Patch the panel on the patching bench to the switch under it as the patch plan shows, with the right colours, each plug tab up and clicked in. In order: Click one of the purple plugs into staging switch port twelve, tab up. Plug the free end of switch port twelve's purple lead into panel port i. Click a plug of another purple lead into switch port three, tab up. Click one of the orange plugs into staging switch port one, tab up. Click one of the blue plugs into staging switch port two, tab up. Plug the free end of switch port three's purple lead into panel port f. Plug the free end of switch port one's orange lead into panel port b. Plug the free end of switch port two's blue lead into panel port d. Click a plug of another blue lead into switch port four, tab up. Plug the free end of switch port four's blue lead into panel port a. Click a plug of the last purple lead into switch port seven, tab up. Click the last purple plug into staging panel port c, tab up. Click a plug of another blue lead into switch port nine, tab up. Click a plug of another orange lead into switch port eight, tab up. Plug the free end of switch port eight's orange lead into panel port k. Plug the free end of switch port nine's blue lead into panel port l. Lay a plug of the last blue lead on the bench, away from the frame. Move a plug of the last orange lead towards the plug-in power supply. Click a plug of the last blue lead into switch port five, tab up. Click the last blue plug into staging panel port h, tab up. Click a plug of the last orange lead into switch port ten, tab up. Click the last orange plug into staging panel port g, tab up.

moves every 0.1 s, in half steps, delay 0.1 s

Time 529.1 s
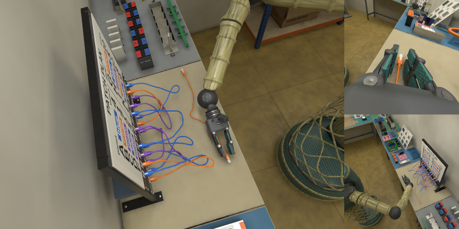C562 R528727325528534410404499471025e563657474

hold
hold
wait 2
R502500498500500500475
hold
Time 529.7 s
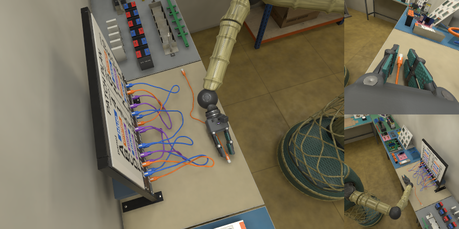C562 R528727325527534410404500471024e563657474

hold
hold
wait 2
R500490500
R500476500500502500500
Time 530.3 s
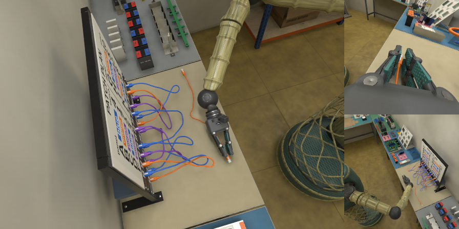C562 R528727325527534410404500471013e563657474

R496452504500510498500
R492428508500522498500
R488404512502538496500
R484392516502550496500e540442564
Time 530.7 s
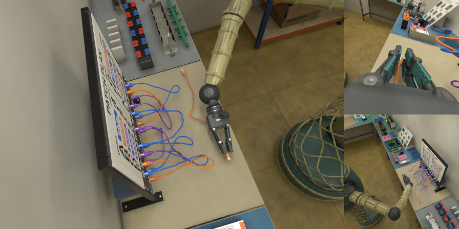C562 R527715326517534408402501482013e567648481

R486406514500546496500
R488430510498534498500
R488444506498528498500
R490448506500528498500
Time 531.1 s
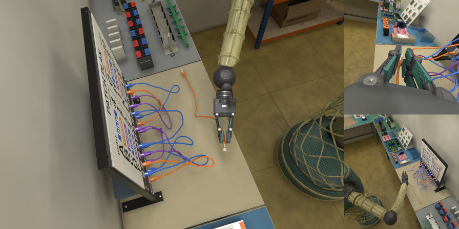C562 R524698329492534406401503510013e572640488

R492446506500528498500
R492442506500528498500
R490442506500530496500
R488444506500530496500e510434492
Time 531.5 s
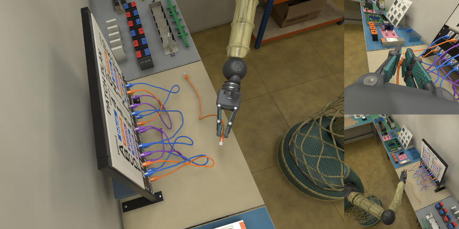C562 R522686331473534410405505530013e574626489

R488438506500532498500e510452494
R484416508500544498500e512440490
R478390510498558496500
R476378510498566496500
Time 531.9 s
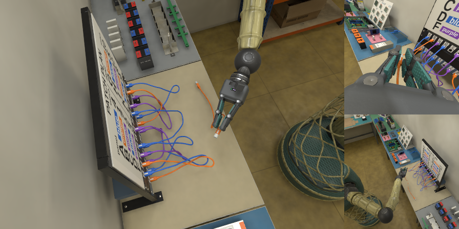C562 R519672333451534419416508554013e577613488

R476374508498566496500
R476376506496564498500
R478376500494560498500
R492378482494550498500
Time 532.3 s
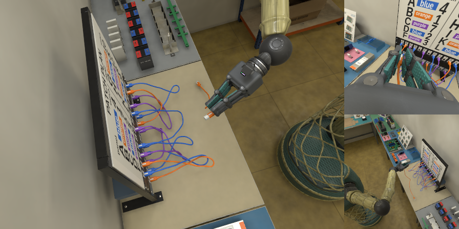C562 R513646335421534449450512586013e579592478

R506380462494538498500
R520384446494526498500
R526386436492518498500
R528388434492514500500
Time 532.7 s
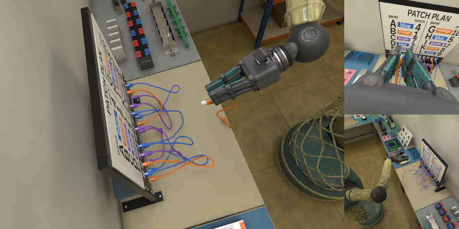C562 R515618328410534473478518596013e582569457

R526398440492510500500
R518432462
R506476492500498500500
R488532530506488502500
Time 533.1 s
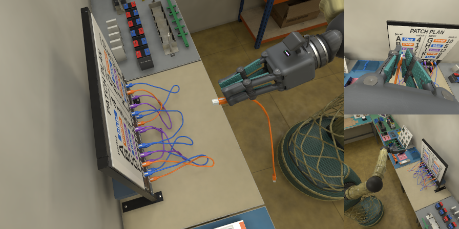C562 R519600318409534477484522596013e585561449

R476576558510478504500
R470600572512474504500
R470604576512474504500
R472606572512474504500
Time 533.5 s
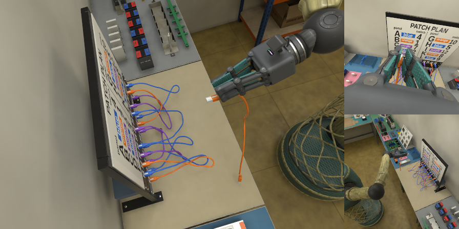C562 R514616330412533466469514594013e583576468

R474604570512474504500
R474604572512474504500
R472604574512474506500
R472604574512474508500
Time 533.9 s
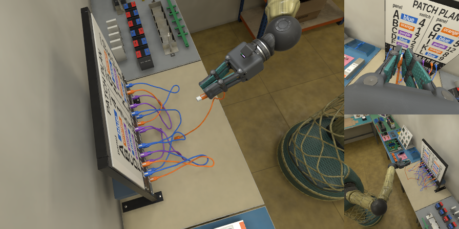C562 R508639345419534453452504587013e584597489

R472604572512474508500
R472604572512476508500
R472602570510476508500
R470598568508482506500
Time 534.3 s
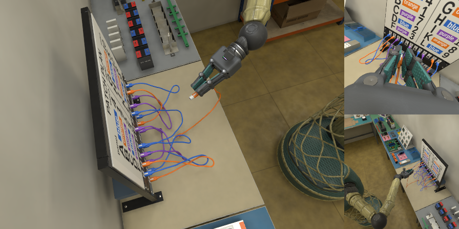C562 R502661361426534442436493577013e591616504

R466590564506494504500
R458572552500518500500
R452554540494540496500
R448542530492554494500
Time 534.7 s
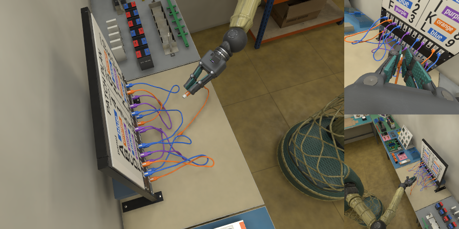C562 R494679374424534444439491578013e591627507

R450532524490558494500
R464520516490546496500
R478512510494530498500
R490504504498516498500
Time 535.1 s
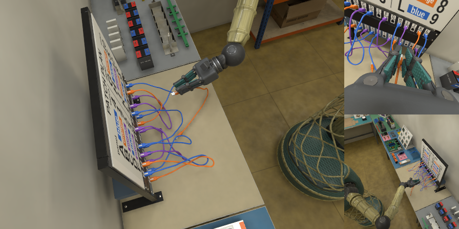C562 R485686380411534471469499595013e582625499

R496500500
R500498498500502500500
hold
hold
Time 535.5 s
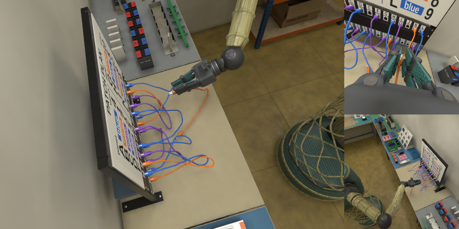C562 R483687380409534475473499596013e581624497

hold
hold
R508486492
R516470484
R530444470
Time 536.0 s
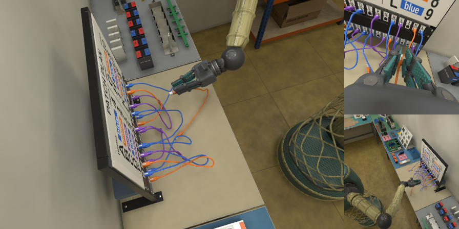C562 R484686380409534475473500596013e581624497

R542422460
R550408452500502500500
R552404450
R552402448e498440476
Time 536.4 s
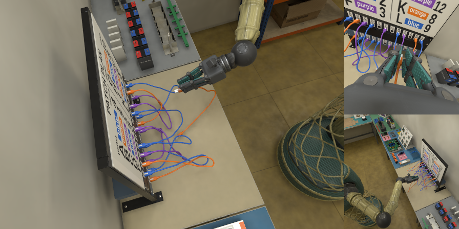C562 R492671372409534475474500596013e581617495

R552400448e500436474
R552402448
R552402448
R550408450
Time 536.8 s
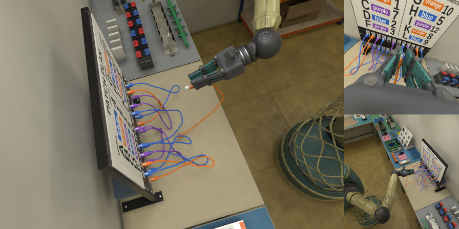C562 R504648360409534476474500597013e581601488

R546414456
R540426462
R534434466
R532442468
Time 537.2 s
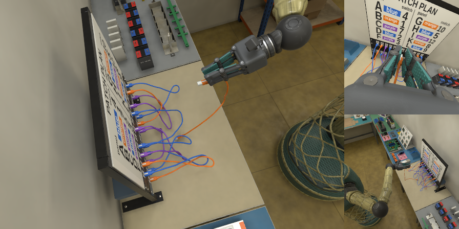C562 R513632352409534476474500597013e582592483

R530442470
R528446472
R526450474
R520466480
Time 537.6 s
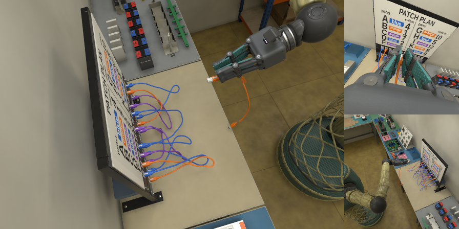C562 R520618345409534476474500597013e584582477

R512480490
R504490496
R502494498
hold
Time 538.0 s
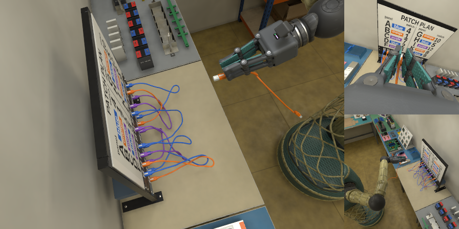C562 R522614343409534476474500597013e584580475

hold
hold
hold
hold
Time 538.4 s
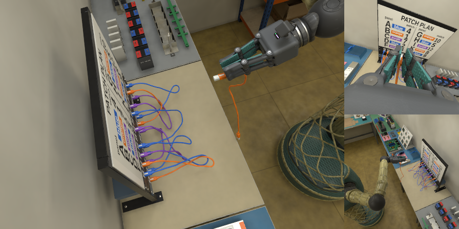C562 R522614343409534476474500597013e584580475

hold
hold
hold
hold
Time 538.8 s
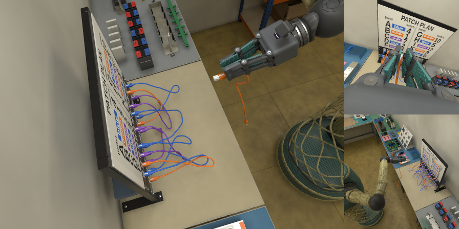C562 R522614343409534476474500597013e584580475

hold
hold
hold
hold
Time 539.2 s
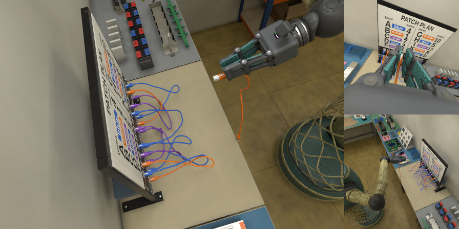C562 R522614343409534476474500597013e584580475

hold
hold
hold
hold
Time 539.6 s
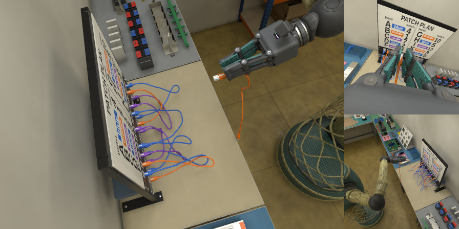C562 R522614343409534476474500597013e584580475

hold
hold
hold
R496498496
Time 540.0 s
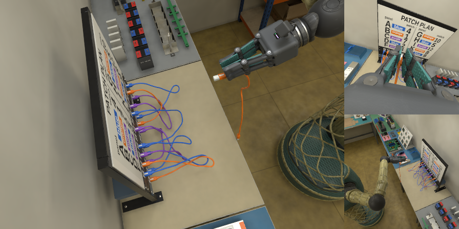C562 R522614343409534476474500597013e584580475

R490496494
R480490492500502500500
R470486490500506500500
R462482488500506500500
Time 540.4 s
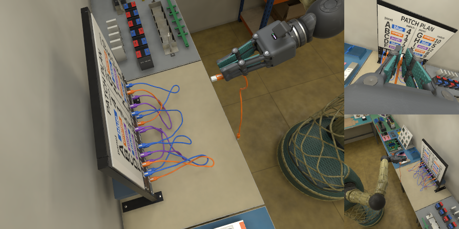C562 R519613342409534477475500597013e583578473

R458482484500506500500
R456480484500506500500
R456480484500506502500
R456480484500506502500
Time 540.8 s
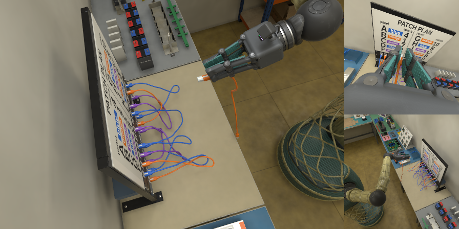C562 R509609339408535481480500598013e582576466

R458484486500506500500
R464498494500504500500
R470518502
R480550516498494502500
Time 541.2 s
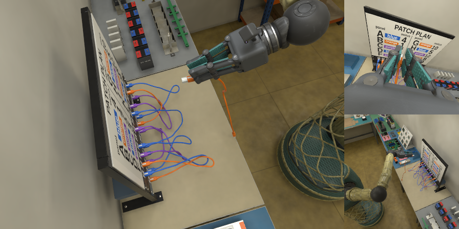C562 R501607337407534485483500599013e579575462

R490578530498490500500
R498598540500486500500
R498608544500486500500
R494612548500488500500
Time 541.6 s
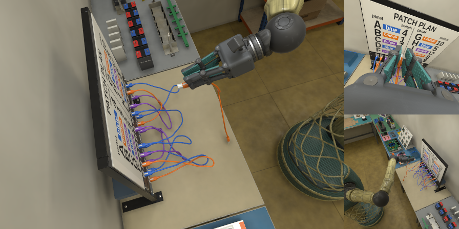C562 R499622342408534479477500597013e578584470

R488608552500492500500
R480606560
R474604564
R470602564
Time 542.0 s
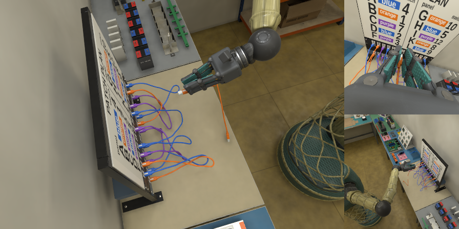C562 R496646354410534473471500596013e578600482

R470602564500502500500
R470602564
R468600562500502500500
R464594556500502500500
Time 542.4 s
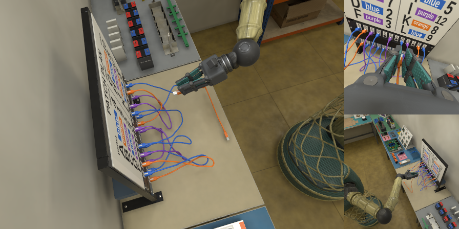C562 R489668368410534474472500596013e579614492

R458586546
R448570526
R436554506500502500500
R428540490
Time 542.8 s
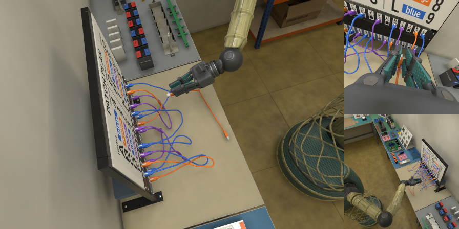C562 R480686378409533474473500596013e578623494

R426532482
R428530480
R432530482
R438528482
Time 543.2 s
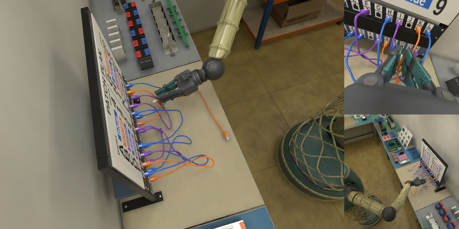C562 R462696375409534475474500597013e569624481

R444524482
R452518486
R458512490
R472506490
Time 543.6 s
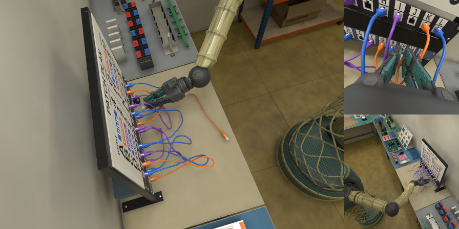C562 R450701373409534475474500597013e563626473

R486502494
R494498496
hold
hold
